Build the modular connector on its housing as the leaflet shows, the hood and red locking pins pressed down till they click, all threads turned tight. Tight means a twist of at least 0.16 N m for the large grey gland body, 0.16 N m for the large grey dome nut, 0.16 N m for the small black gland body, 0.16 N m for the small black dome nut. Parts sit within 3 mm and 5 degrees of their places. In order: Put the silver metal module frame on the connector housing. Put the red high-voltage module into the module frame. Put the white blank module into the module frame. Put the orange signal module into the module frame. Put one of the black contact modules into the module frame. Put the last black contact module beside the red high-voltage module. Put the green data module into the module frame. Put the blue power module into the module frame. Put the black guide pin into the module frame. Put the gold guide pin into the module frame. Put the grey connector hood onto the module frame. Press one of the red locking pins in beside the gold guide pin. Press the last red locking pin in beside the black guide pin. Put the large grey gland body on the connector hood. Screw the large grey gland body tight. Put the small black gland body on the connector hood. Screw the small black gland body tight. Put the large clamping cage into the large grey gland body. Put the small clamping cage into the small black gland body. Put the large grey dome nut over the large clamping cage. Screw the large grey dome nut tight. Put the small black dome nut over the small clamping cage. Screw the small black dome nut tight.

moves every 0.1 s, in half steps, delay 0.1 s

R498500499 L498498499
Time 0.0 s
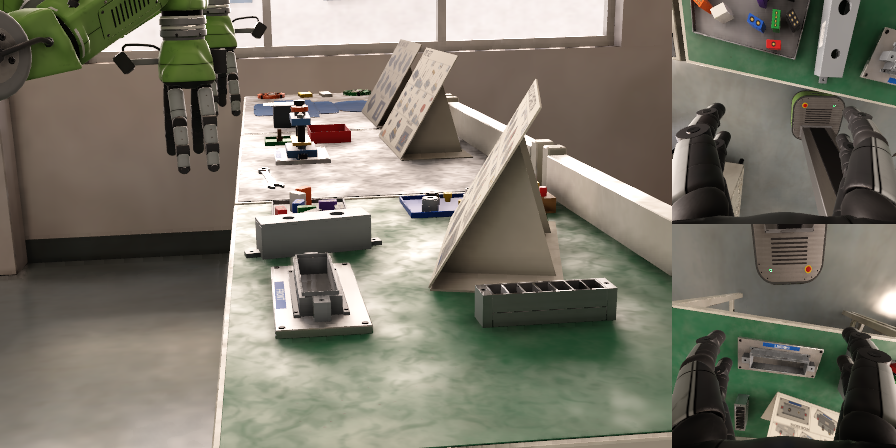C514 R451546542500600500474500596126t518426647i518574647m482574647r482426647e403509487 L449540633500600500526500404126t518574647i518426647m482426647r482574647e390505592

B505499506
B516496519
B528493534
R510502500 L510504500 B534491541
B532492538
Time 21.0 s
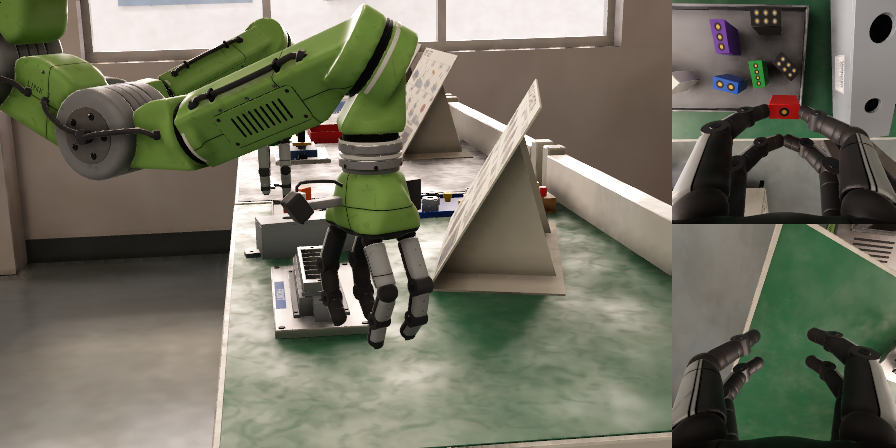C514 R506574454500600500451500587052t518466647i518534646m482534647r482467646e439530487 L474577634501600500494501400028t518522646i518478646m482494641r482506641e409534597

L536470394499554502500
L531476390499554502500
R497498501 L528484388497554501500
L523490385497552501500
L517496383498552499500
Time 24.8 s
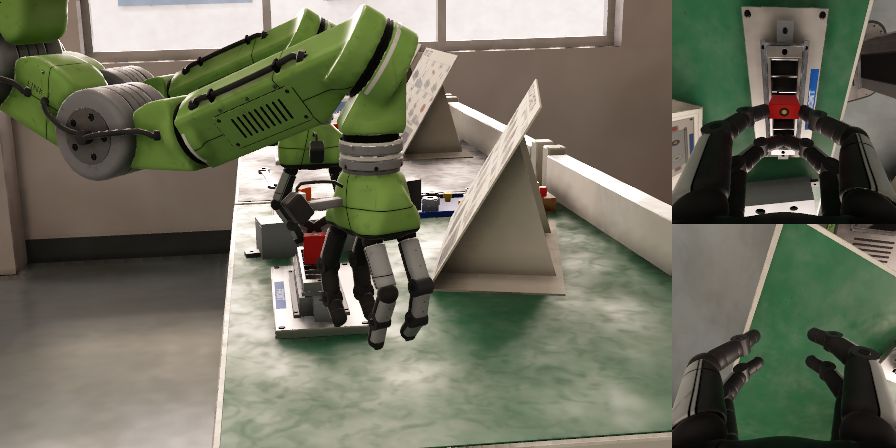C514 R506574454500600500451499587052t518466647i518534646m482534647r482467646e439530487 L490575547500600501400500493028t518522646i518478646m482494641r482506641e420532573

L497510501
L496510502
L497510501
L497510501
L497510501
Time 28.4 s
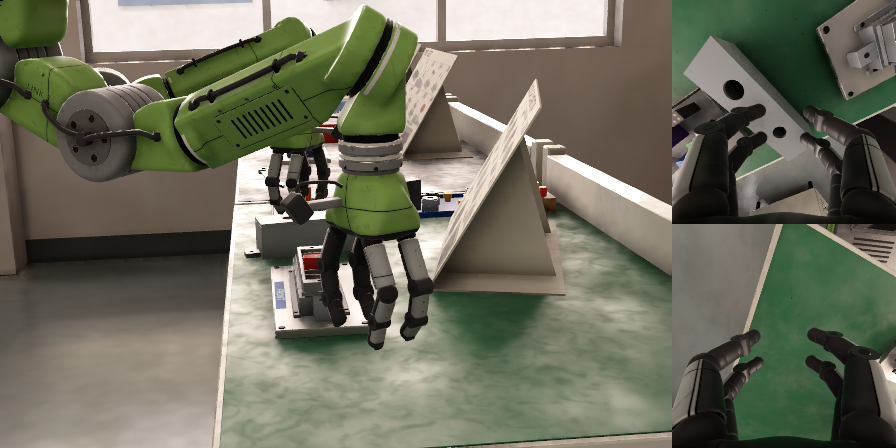C514 R506574454500600501451499587052t518466647i518534646m482534647r482467646e439530487 L483579613500600499462499408041t518529647i518471647m482472647r482528647e411533593

L487506619503444499500e517496538
L488506617501444498500e520496542
L487506619501444498500e523494547
Re500498500 L487506619503446499500e526492551
L488506617503444499500
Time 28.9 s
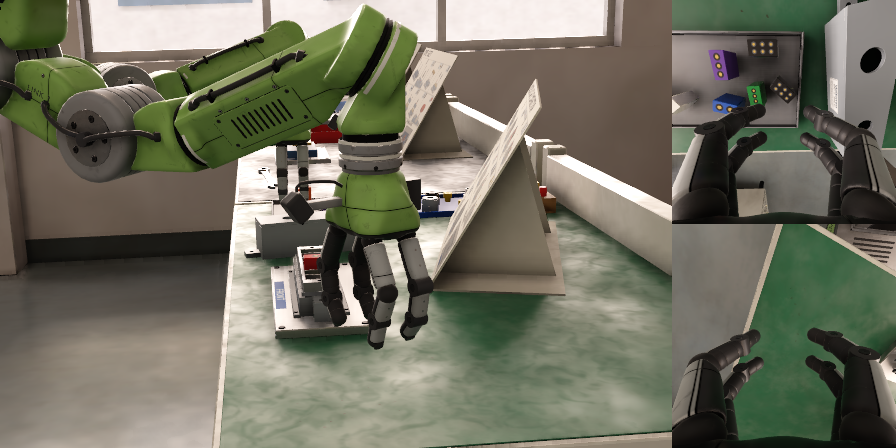C514 R506574454500600500451499587052t518466647i518534646m482534647r482467646e439530487 L479581645500600499514499401041t518529647i518472647m482472647r482528647e416531606

L488506617503444499500
L488506613503448499500
L491504588503458499500
L494502559503472499500
L496500534503484499500
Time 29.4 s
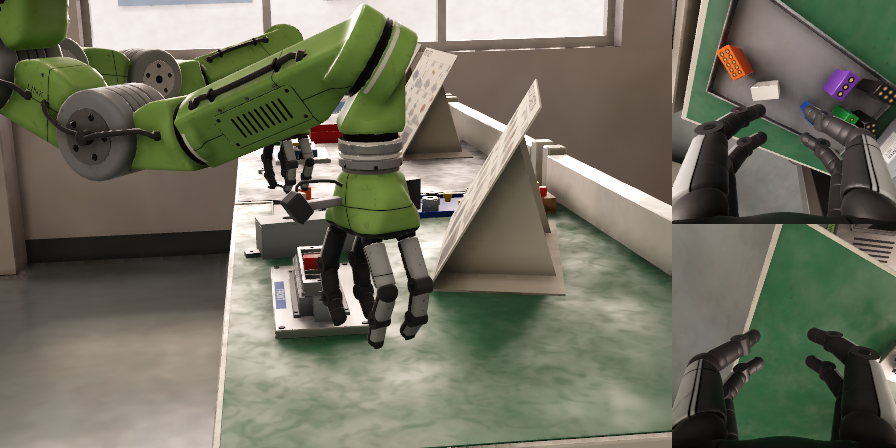C514 R506574454500600500451500587052t518466647i518534646m482534647r482467646e439530487 L475583673499600499556499417041t518529647i518472647m482472647r482528647e421526620

L499498516504492498500
hold
hold
L500498500500500500500
hold
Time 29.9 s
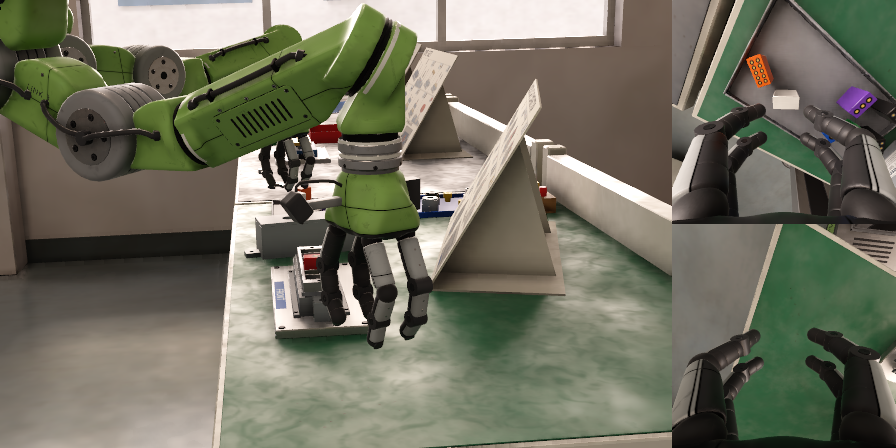C514 R506574454500600500451500587052t518466647i518534646m482534647r482467646e439530487 L475583676500600500561500421041t518529647i518472647m482472647r482528647e422525621

hold
hold
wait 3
L498498499
L498498496
hold
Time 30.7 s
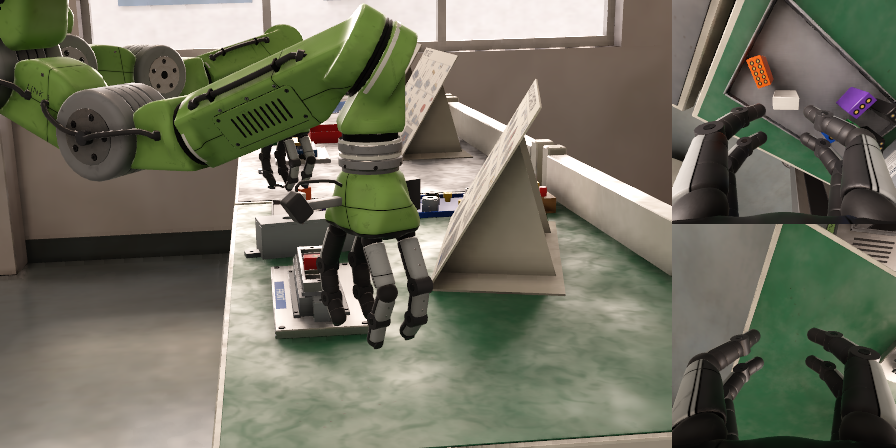C514 R506574454500600500451500587052t518466647i518534646m482534647r482467646e439530487 L475583676500600500561500421041t518529647i518472647m482472647r482528647e421525621

hold
hold
L501512498
L503526499500498500500
L501530498
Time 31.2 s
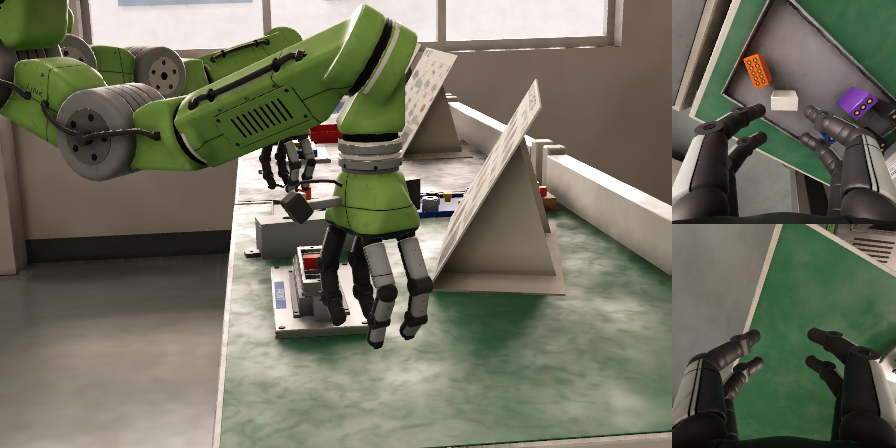C514 R506574454500600500451500587052t518466647i518534646m482534647r482467646e439530487 L476586676500600500561500421041t518529647i518472647m482472647r482528647e422526621

L498526499
L498516499
L498502499
hold
hold
Lt500497500i500503500m500503500r500497500
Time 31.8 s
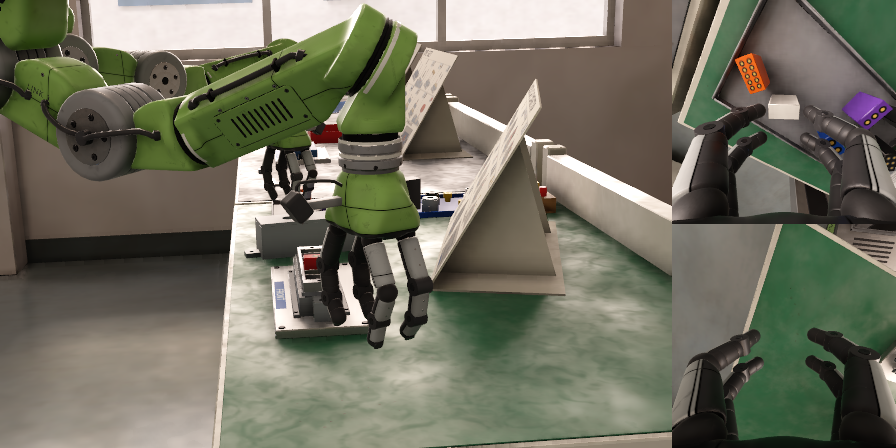C514 R506574454500600500451500587052t518466647i518534646m482534647r482467646e439530487 L476590676500600500561500421041t518529647i518472647m482472647r482528647e422528621

Lt500492500i500509500m500508500r500492500
Lt500494500i500505500m500505500r500495500
Lt500495499i500508498m500508498r500492498
Lt500490496i500517494m500515495r500485495
Lt500483494i500525490m500522491r500478491
L498496499t500484494
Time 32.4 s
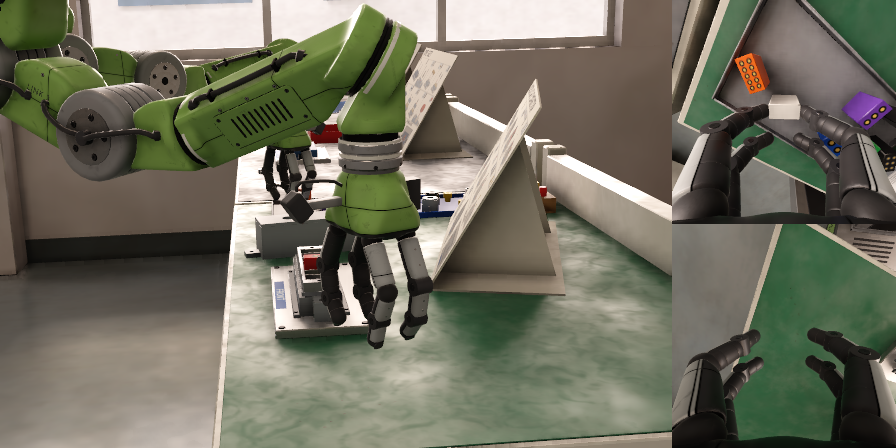C514 R506574454500600500451500587052t518466647i518534646m482534647r482467646e439530487 L476590676500600500561500421029t518523646i518478646m482487643r482513643e422528621

L498476496500506500500t500481494i500526490m500512496r500488496
Re500498500 L499454487500514500500t500481493m500508497r500492497e499494494
L502442458500530500500
L507440425500546500500
L508448399500556500500
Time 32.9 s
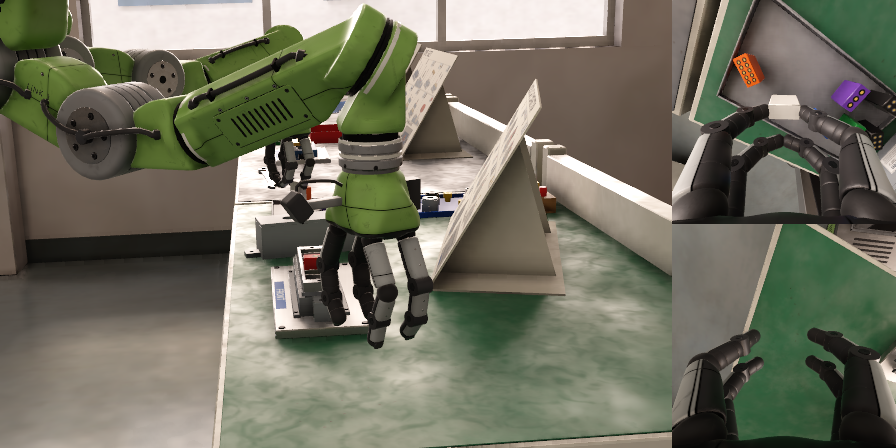C514 R506574454500600500451500587052t518466647i518534646m482534647r482467646e439530487 L476580670500600500548500412028t518522646i518478646m482494641r482506641e420527616

L510460383499560502500
L510474376499560502500
L511482377499560502500
L511488377496560502500
L510492376496560502500
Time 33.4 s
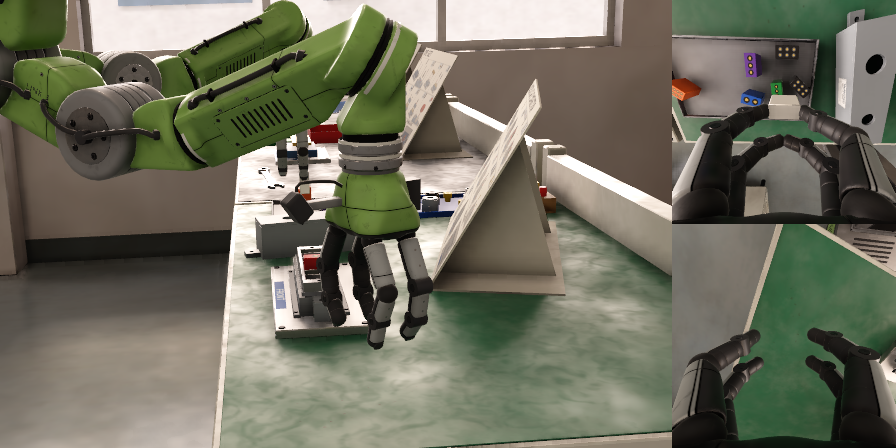C514 R506574454500600500451499587052t518466647i518534646m482534647r482467646e439530487 L480571639501600502495502400028t518522646i518478646m482494641r482506641e414527600

L509498373499560502500
L509500373499560502500
L511502374497560501500
L511502374497558501500
L511502374497558501500
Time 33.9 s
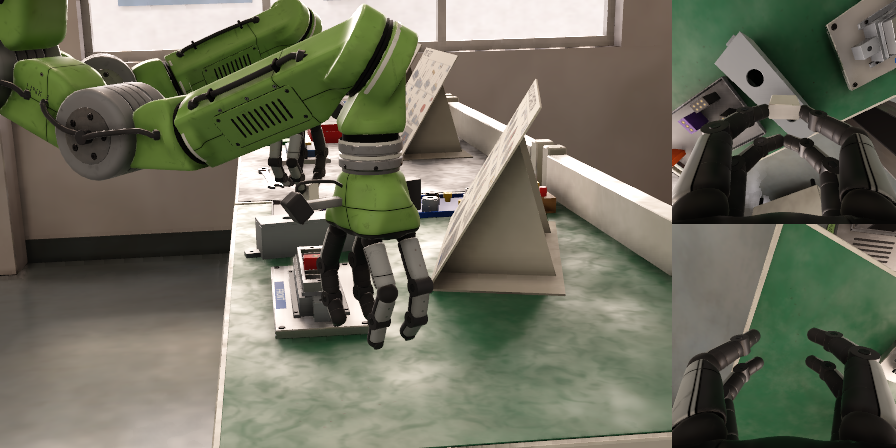C514 R506574454500600500451499587052t518466647i518534646m482534647r482467646e439530487 L484571605500600501443501418028t518522646i518478646m482494641r482506641e410528589

L511502374497560501500
L511502374497560501500
L510500376497560501500
L508498375497560501500
L509498380497556501500
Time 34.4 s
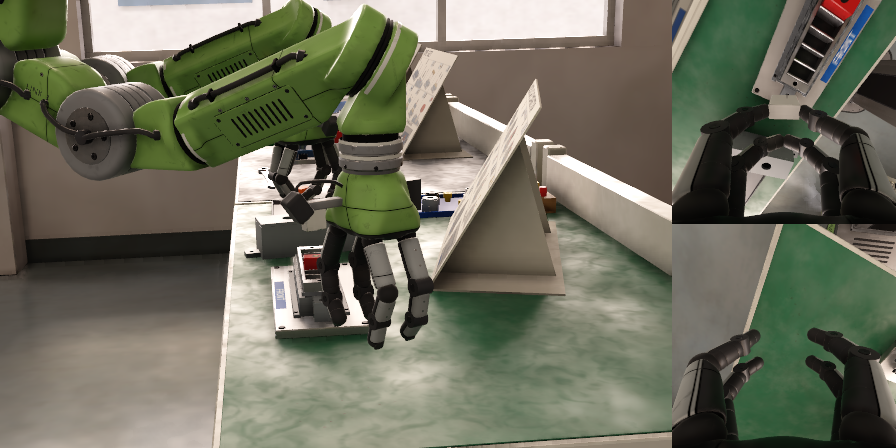C514 R506574454500600500451500587052t518466647i518534646m482534647r482467646e439530487 L488571572500600501408501460028t518522646i518478646m482494641r482506641e414527581

L507498405497544501500
L503498435498530499500
L502498462498518499500
L498498482498510499500
L497498493
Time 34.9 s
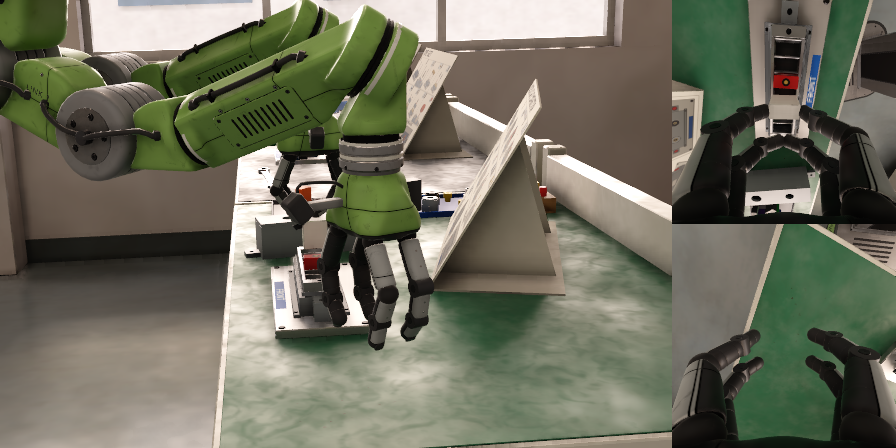C514 R506574454500600500451499587052t518466647i518534646m482534647r482467646e439530487 L490571552500600501400500490028t518522646i518478646m482494641r482506641e418527575

hold
hold
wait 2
L496500502
hold
L498498503
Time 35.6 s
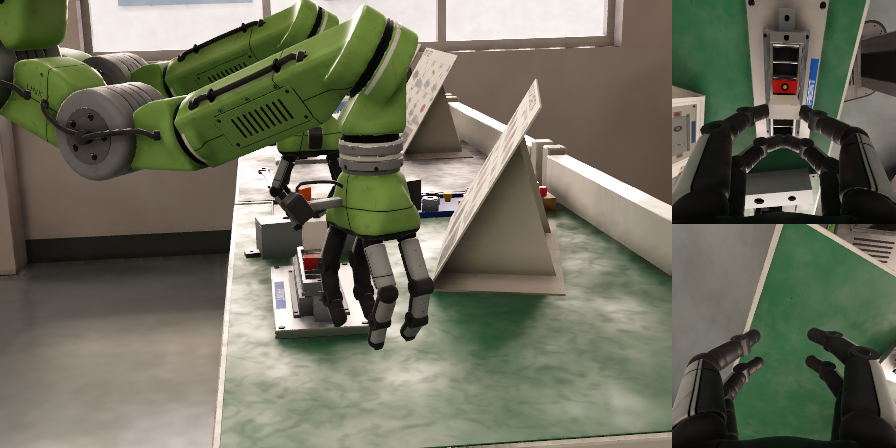C514 R506574454500600500451499587052t518466647i518534646m482534647r482467646e439530487 L490571552500600500400500491028t518522646i518478646m482494641r482506641e418527575

hold
hold
L497500501
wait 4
L499500502500502500500
L498506503501502503500
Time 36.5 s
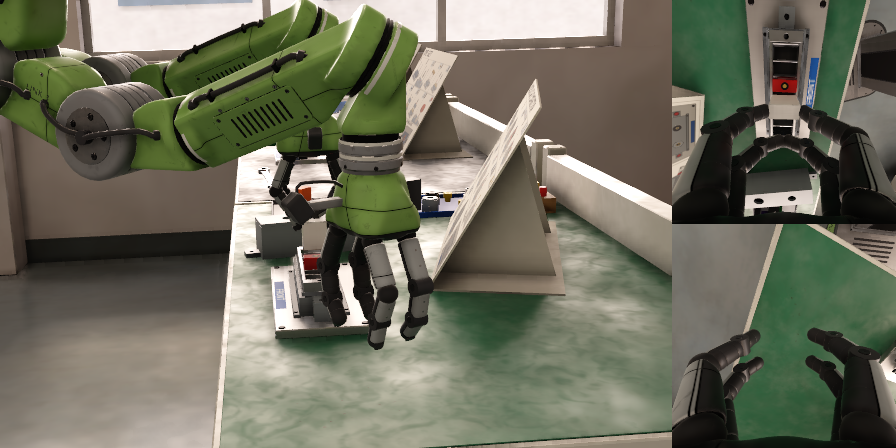C514 R506574454500600500451499587052t518466647i518534646m482534647r482467646e439530487 L490571552500600500400500491028t518522646i518478646m482494641r482506641e418527575

L497510505
L498510503
L498508503
L498508503
L496510502
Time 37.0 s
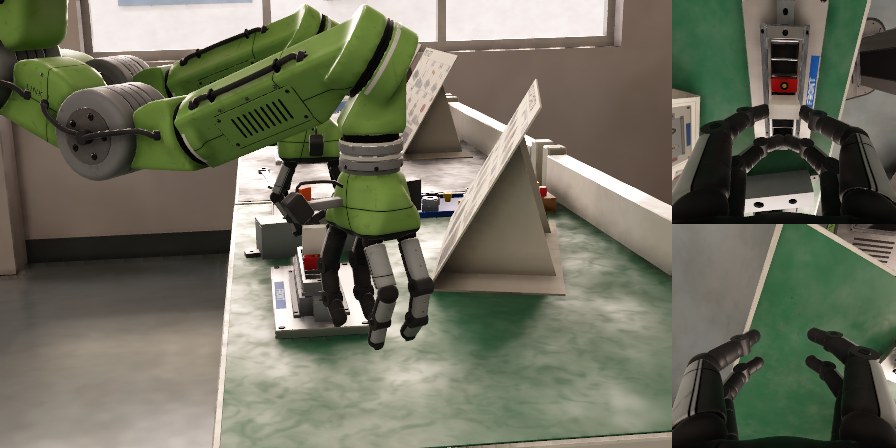C514 R506574454500600500451499587052t518466647i518534646m482534647r482467646e439530487 L490574552499600500400499492028t518522646i518478646m482494641r482506641e418528575

L497510501
L497510501
L497510501
L497510501
L499510502
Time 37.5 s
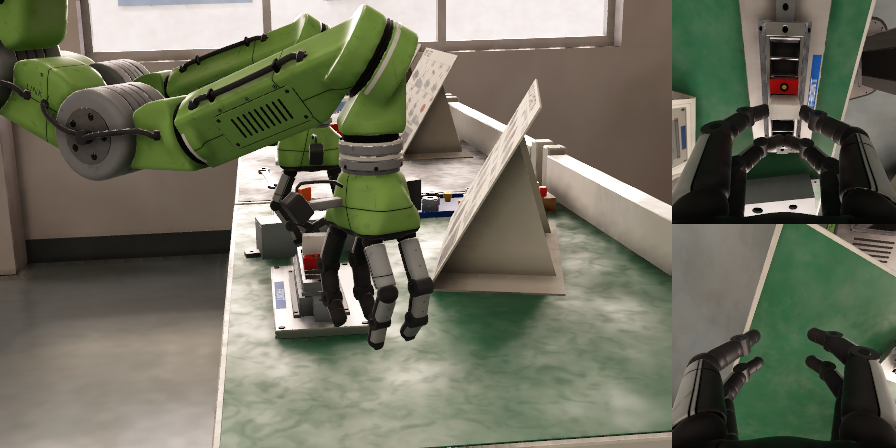C514 R506574454500600500451499587052t518466647i518534646m482534647r482467646e439530487 L490577552499600500400499492028t518522646i518478646m482494641r482506641e418529575

L499512502
L497510501
L497510501
L496510502
L496510502
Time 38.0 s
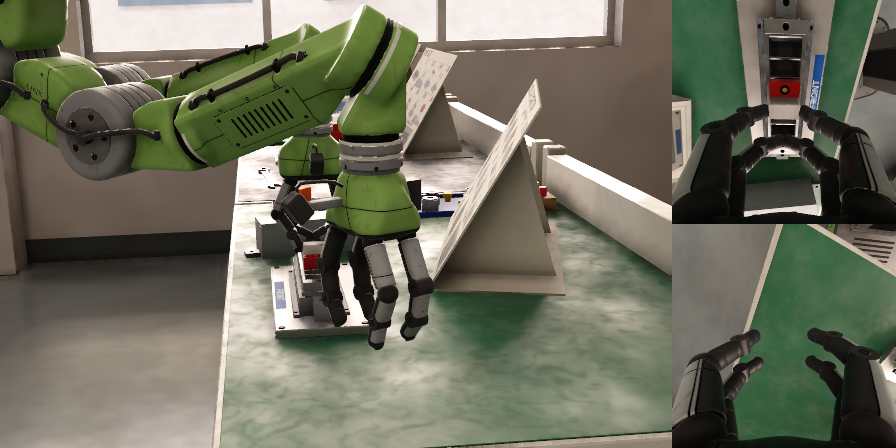C514 R506574454500600500451499587052t518466647i518534646m482534647r482467646e439530487 L490580552499600500400499492028t518522646i518478646m482494641r482506641e418531575

L497510501
L499512502
L499508502
L497504501
hold
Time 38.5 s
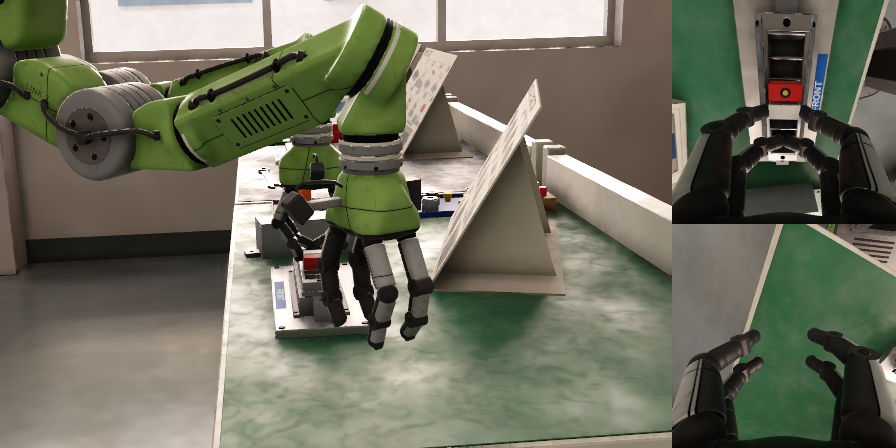C514 R506574454500600500451499587052t518466647i518534646m482534647r482467646e439530487 L490583552499600500400499492028t518522646i518478646m482494641r482506641e418532575

hold
L499498502
hold
L497500501
hold
Lt500487496i500519494m500506498r500494498
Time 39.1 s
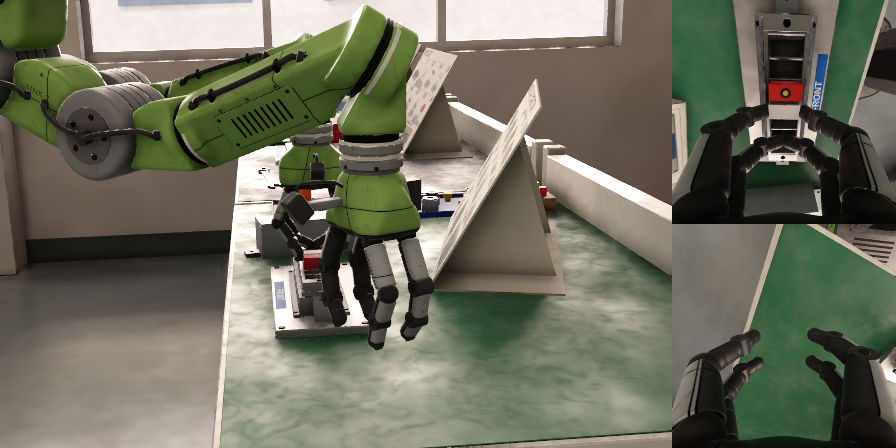C514 R506574454500600500451499587052t518466647i518534646m482534647r482467646e439530487 L490583552499600500400499492028t518522646i518478646m482494641r482506641e418532575

L497502501500504500500t500496499i500506499m500502499r500498499
Lt500501500i500499500m500499500r500501500
L496502502t500501500i500499500m500499500r500501500
L496502502500498500500t500502500i500499500m500498500r500502500
Lt500502500i500499500m500498500r500502500
Lt500507500i500494500m500490502r500510502
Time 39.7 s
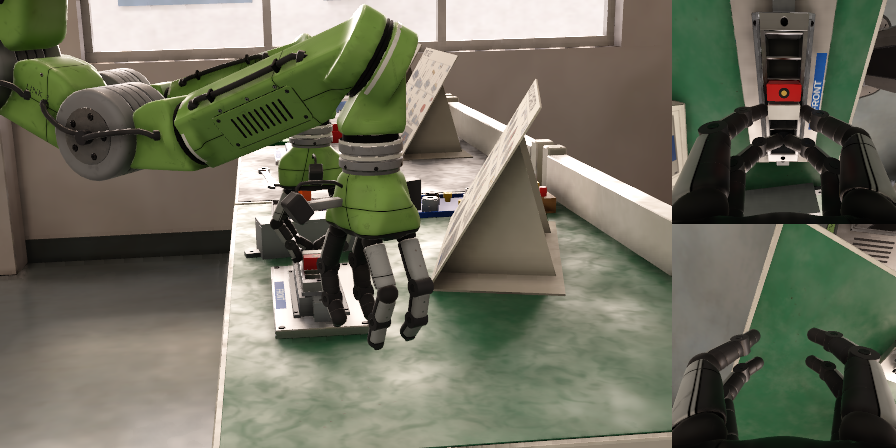C514 R506574454500600500451499587052t518466647i518534646m482534647r482467646e439530487 L490583552499600500400499493033t519524646i518475647m482492642r482508642e417532576

Lt500505500m500484504r500516504
L497494501t500502500i500497500m500485504r500515504
L499478502i500500499m500489502r500511502
L497466508500498500500i500501500m500494501r500506501
L495474533500492500500i500501500m500496501r500504501
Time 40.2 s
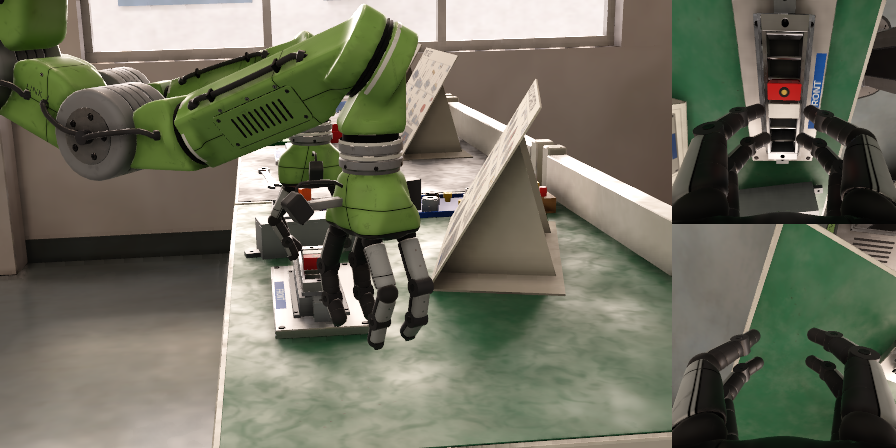C514 R506574454500600500451499587052t518466647i518534646m482534647r482467646e439530487 L490580553499600500400499493042t519529647i518471646m482475646r482525646e418530576

L493486560500488500500
L492494589500484500500
L491498610500480500500
L490500617502478501500
L489502619503478499500e489510531
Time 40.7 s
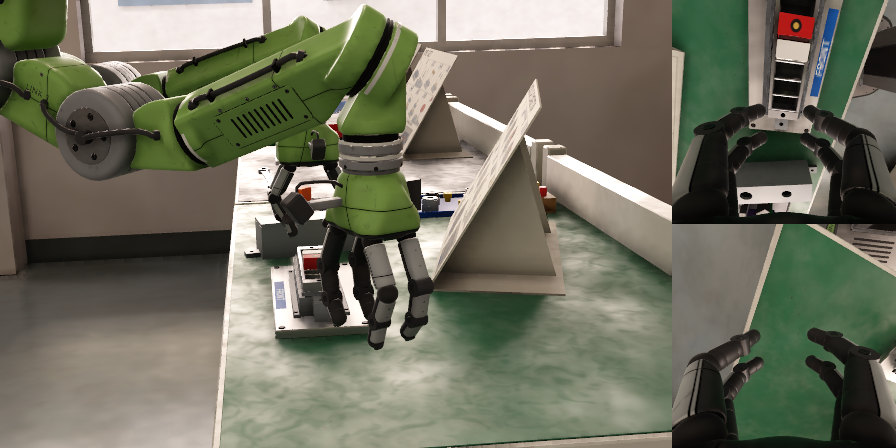C514 R506574454500600500451499587052t518466647i518534646m482534647r482467646e439530487 L488578574499600499402499478041t519529647i518471647m482472647r482528647e413530583

Re501502498 L490502617503478499500e492512529
Re500498500 L489504619502478501500e497508529
L491502620501478498500
L490504617501478498500
L490504617503478499500
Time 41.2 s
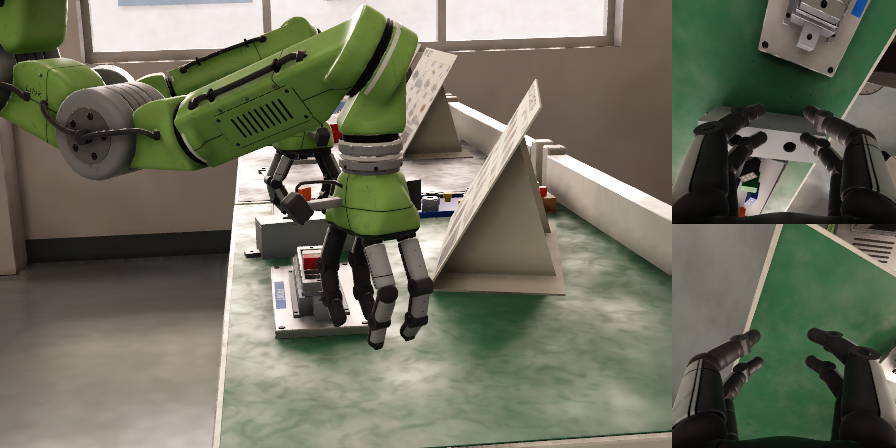C514 R506574454500600500451499587052t518466647i518534646m482534647r482467646e439530487 L485579606500600499409499459041t519529647i518471647m482472647r482528647e412532591

L490504617503478499500
L490504617503478499500
L489504619503478499500
L490504617501478498500
L490504617501478498500
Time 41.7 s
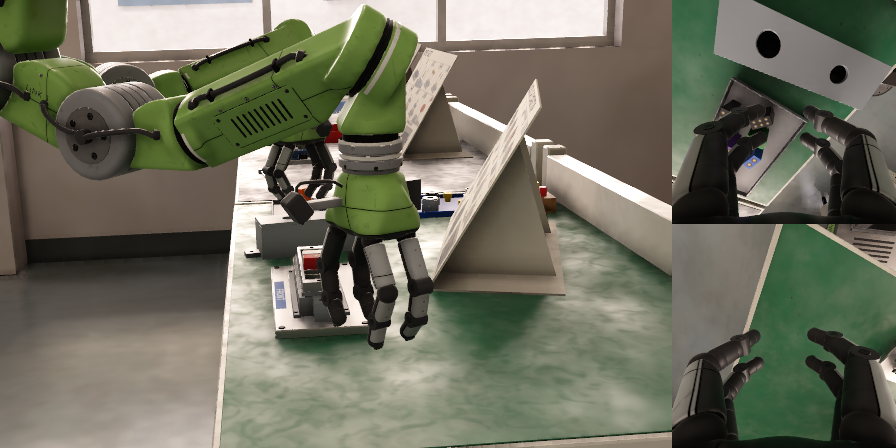C514 R506574454500600500451499587052t518466647i518534646m482534647r482467646e439530487 L482580638500600499419499441041t519529647i518471647m482472647r482528647e417531603

L490504617503478499500
L492504618503478499500
L492504618503480499500
L492504618503480499500
L492504615503478499500
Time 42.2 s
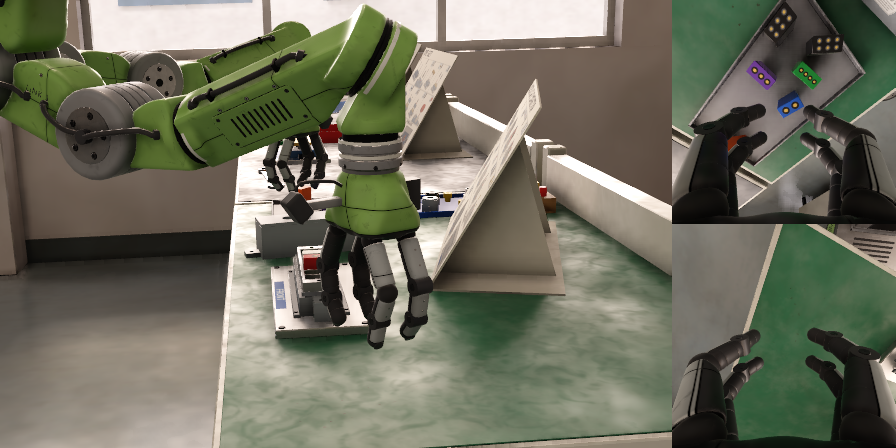C514 R506574454500600500451499587052t518466647i518534646m482534647r482467646e439530487 L479582670499600499433499426041t519529647i518471647m482472647r482528647e424526621

L492504608502478497500
L494502583502484497500
L496500555503490499500
L498498528
L499498512504498498500
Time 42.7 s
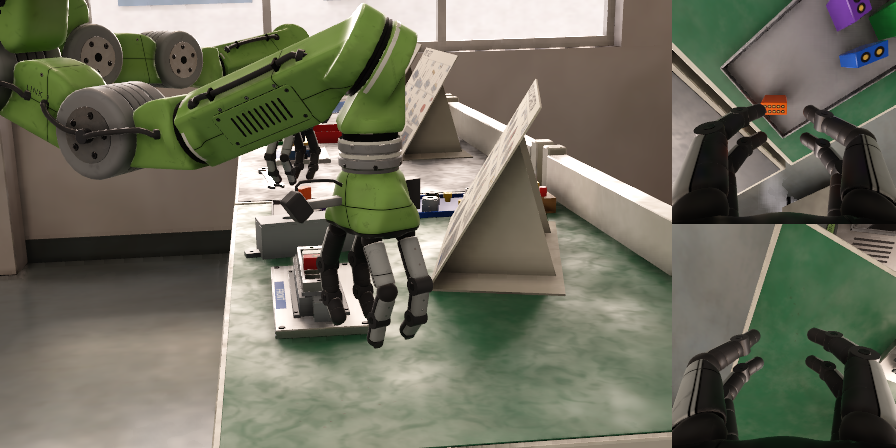C514 R506574455500600500451500587052t518466647i518534646m482534647r482467646e439530487 L477583692499600499445498417041t519529647i518472647m482472647r482528647e428519634

L499498504
hold
hold
L499498497500500500500
hold
hold
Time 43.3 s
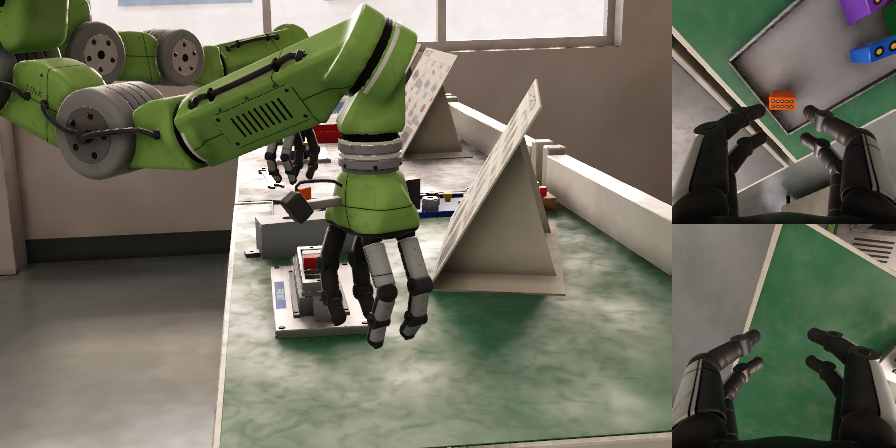C514 R506574454500600500451500587052t518466647i518534646m482534647r482467646e439530487 L478583693500600500445500416041t519529647i518472647m482472647r482528647e428520634

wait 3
L499498497
hold
hold
L498500499
L500512500
L503524502
L502528501
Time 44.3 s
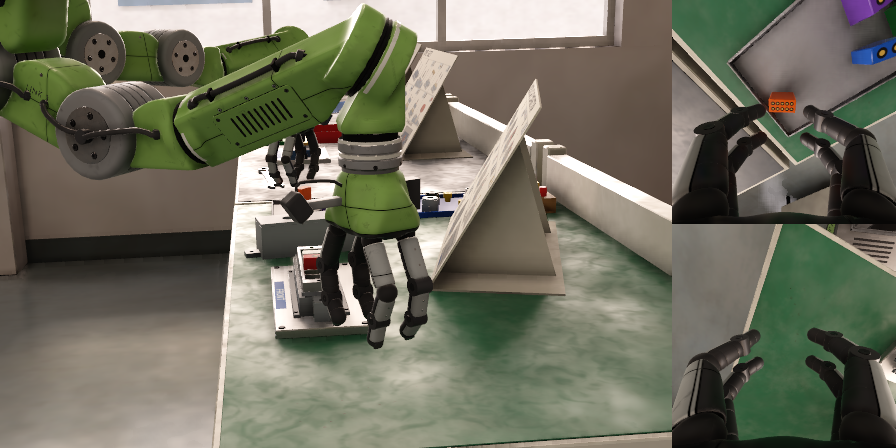C514 R506574454500600500451500587052t518466647i518534646m482534647r482467646e439530487 L478586693500600500445500416041t519529647i518472647m482472647r482528647e428520635

L500524500
L498512499
hold
L497500498
hold
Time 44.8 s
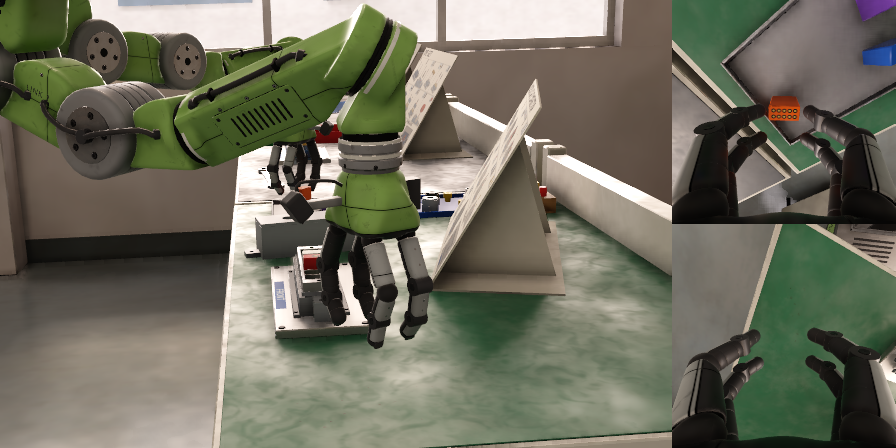C514 R506574454500600500451500587052t518466647i518534646m482534647r482467646e439530487 L478590694500600500445500416041t519529647i518472647m482472647r482528647e428521635

Lt500497500i500503500m500503500r500497500
Lt500492500i500508500m500509500r500491500
Lt500494500i500505500m500505500r500495500
Lt500495499i500508498m500508498r500492498
Lt500490496i500517494m500515494r500485494
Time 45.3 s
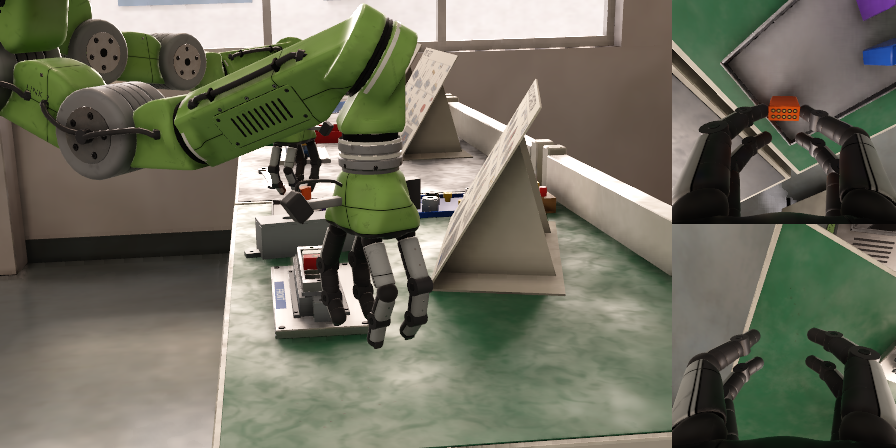C514 R506574454500600500451500587052t518466647i518534646m482534647r482467646e439530487 L478590694500600500445500416031t519523647i518476647m482479646r482521646e428521635

Lt500484493i500525490m500523490r500477490
L498494499t500484494m500517493r500483493
L501480496t500482494i500526490m500511496r500489496
L500464486500504500500
L500456457500510500500m500508497r500492497
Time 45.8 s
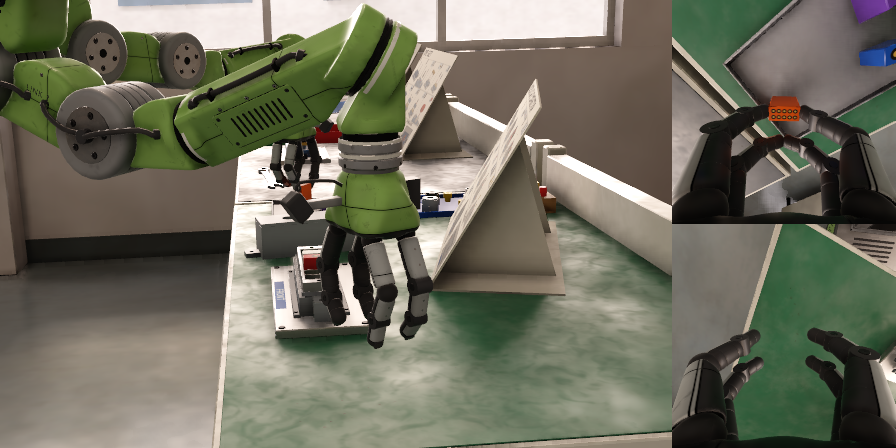C514 R506574454500600500451500587052t518466647i518534646m482534647r482467646e439530487 L479586693500600500444500417028t519522646i518478646m482494641r482506641e428520634

L501458423500516500500
L505462397499520502500
L507468384499522502500
L506476378499524502500
L506482378499524502500
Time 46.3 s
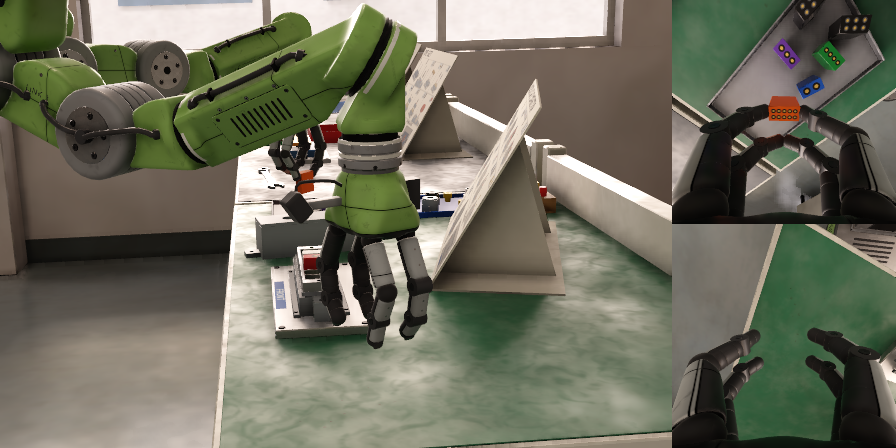C514 R506574454500600500451500587052t518466647i518534646m482534647r482467646e439530487 L481576666501600501430501429028t519522646i518478646m482494641r482506641e422524616

L507486376496524502500
L506488378496522502500
L505490375497522501500
L505492375497524501500
L507494376496524502500
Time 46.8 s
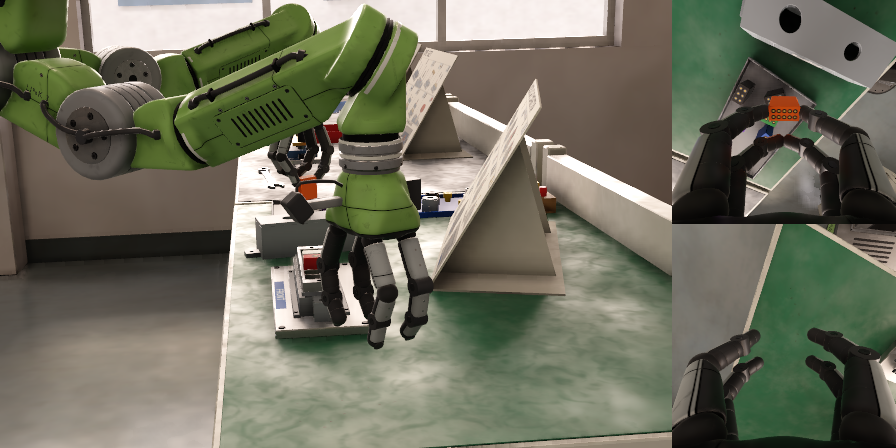C514 R506574454499600500451500587052t518466647i518534646m482534647r482467646e439530487 L483573633501600501416501445028t519522646i518478646m482494641r482506641e415525599

L507496376496524502500
L507498376497522501500
L505498375497524501500
L504498377497524501500
L506498378497522501500
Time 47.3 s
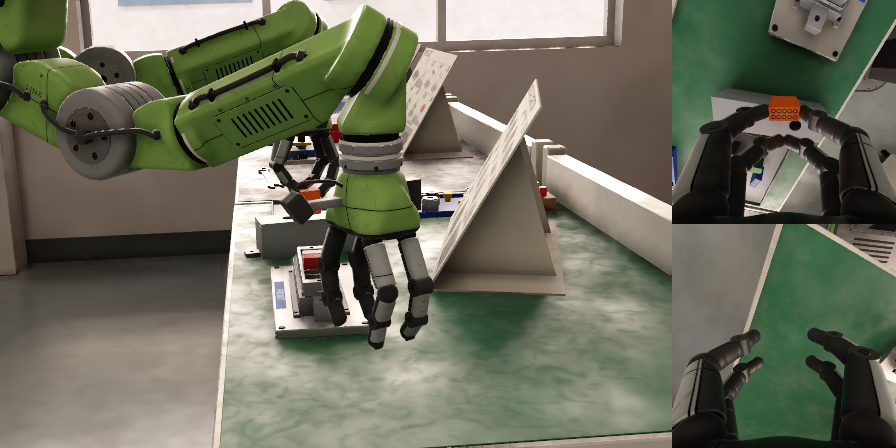C514 R506574454500600500451499587052t518466647i518534646m482534647r482467646e439530487 L486572600500600500406500465028t519522646i518478646m482494641r482506641e411524589

L507496376497522501500
L507496376497524501500
L507496376498524499500
L503496381498522499500
L503496407497518501500
